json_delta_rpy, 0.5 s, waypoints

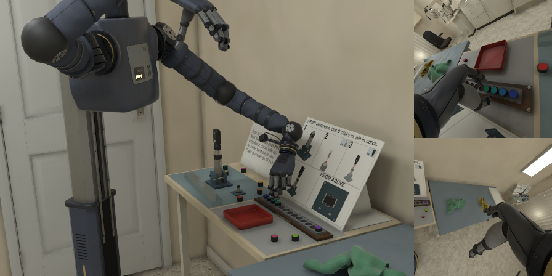R 450 -285 604, 0 0 -100, 100 0 0, 96, tips 15 -12 123, 21 106 124, 4 106 125, -13 107 122, -28 104 102. L 482 237 53, 0 -3 -100, 9 100 -3, 32, tips 15 -23 124, 24 -70 125, 7 -70 126, -10 -40 66, -21 -39 59. Base. Camera 944 -1421 705, -38 89 -25, 92 39 -4

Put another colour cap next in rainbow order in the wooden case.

{"right": {"position": {"x": -0.9, "y": 0.9, "z": 0.5}, "rotation": {"roll": -0.1, "pitch": 0.0, "yaw": 0.0}}, "left": {"position": {"x": -105.4, "y": 163.5, "z": 6.8}, "rotation": {"roll": 0.7, "pitch": 0.1, "yaw": 30.4}, "thumb": {"thumb_x": -0.1, "thumb_y": -0.2, "thumb_z": 0.0}, "index": {"index_x": 0.0, "index_y": 0.2, "index_z": 0.0}, "middle": {"middle_x": 0.0, "middle_y": 0.1, "middle_z": 0.0}, "ring": {"ring_x": 0.0, "ring_y": -0.1, "ring_z": -0.4}, "little": {"little_x": 0.2, "little_y": 0.0, "little_z": 0.0}}, "base": {"forward": 0.1, "left": 0.0, "turn_left": 0.0}}
